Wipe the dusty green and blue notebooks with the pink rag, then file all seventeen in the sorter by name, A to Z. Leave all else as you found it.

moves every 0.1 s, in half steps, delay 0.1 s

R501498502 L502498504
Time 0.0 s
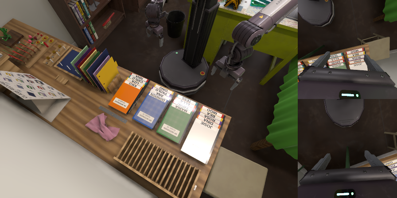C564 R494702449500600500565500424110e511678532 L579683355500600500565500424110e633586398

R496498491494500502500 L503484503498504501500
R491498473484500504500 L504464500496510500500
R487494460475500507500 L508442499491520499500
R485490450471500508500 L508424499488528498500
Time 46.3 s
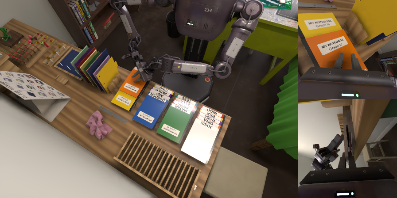C564 R466728408526500403500600500006e440657497 L458724391428569497463465586024e583688377

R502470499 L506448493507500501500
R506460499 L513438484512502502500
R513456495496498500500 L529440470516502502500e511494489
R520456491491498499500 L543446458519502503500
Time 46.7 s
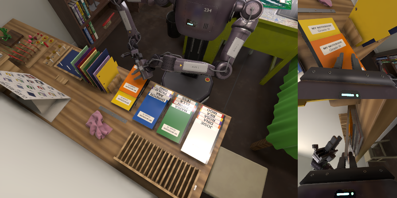C564 R467721408526499403501600500012e441651501 L461712387427569503464458583024e584687375

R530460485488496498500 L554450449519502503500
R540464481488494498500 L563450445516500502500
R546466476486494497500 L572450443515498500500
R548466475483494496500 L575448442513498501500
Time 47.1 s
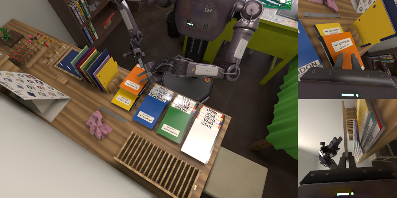C564 R474714404529493405502600493007e441651501 L472703377426567511465448578024e590686371

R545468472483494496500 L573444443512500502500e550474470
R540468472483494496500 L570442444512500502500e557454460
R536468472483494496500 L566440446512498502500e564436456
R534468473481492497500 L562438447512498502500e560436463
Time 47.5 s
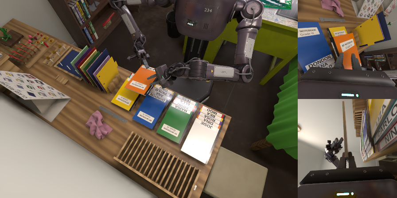C564 R484707397533478408506598479006e440658495 L489689362425564517464440571024e606676361

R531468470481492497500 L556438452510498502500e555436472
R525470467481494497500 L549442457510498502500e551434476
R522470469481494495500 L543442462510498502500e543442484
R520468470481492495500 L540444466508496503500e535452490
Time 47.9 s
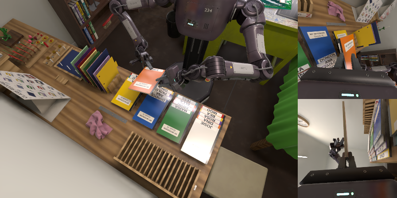C564 R489700389537465414510593466006e440665487 L500676352424561520464434565024e618662356

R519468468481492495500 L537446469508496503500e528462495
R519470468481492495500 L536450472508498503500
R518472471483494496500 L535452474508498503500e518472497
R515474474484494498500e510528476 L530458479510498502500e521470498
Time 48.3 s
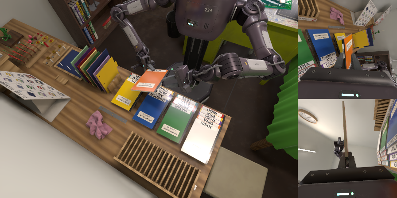C564 R493694382541452422516588454006e441671479 L507665345422558522464429560024e624655355

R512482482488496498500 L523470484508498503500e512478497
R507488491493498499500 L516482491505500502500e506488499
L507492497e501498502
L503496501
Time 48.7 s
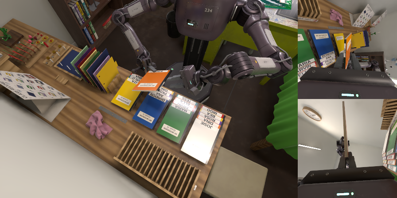C564 R494691379542447426518585450006e442674477 L511660342421556524465426557024e626652355

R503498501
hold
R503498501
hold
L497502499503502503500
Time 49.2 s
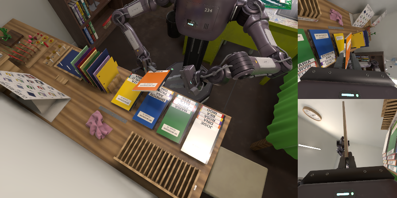C564 R494691379542447426518585450006e442674477 L511660343421556524465426557024e626652355

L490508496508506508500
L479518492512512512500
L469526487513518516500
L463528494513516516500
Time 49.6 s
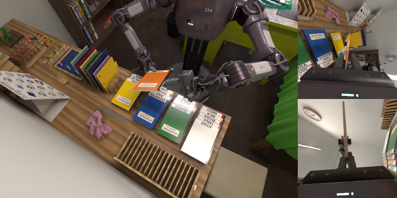C564 R494691379542447426518585450006e442674477 L506664340419547536476419553024e621655355

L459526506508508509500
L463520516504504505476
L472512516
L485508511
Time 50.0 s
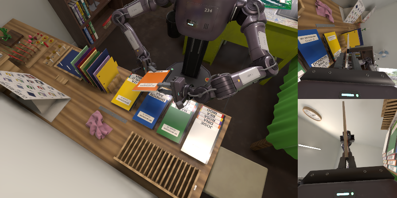C564 R494691379542447426518585450006e442674477 L497669342419541542483415550024e614658355

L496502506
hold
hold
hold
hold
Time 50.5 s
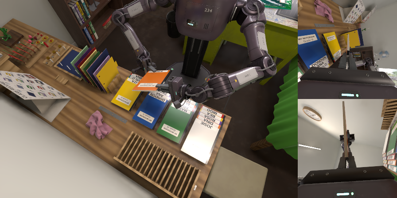C564 R494691379542447426518585450006e442674477 L496670343419542541482415550006e614658355

R503498501500500500513
hold
hold
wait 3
R505504511 L508492492498498501500
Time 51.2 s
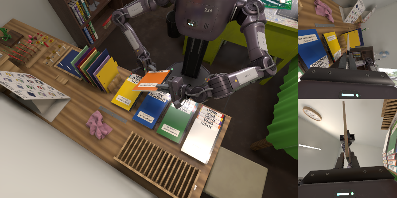C564 R494691379542447426518585450019e442674477 L496670343419542541482416551006e614658355

R512512528e506512515 L514484477494494501500
R513524547e509514535 L520484470487488499500
R511536563504502500500e510512544 L519490472480482498500
R495542565510506502500e506496550 L516496476475478498500
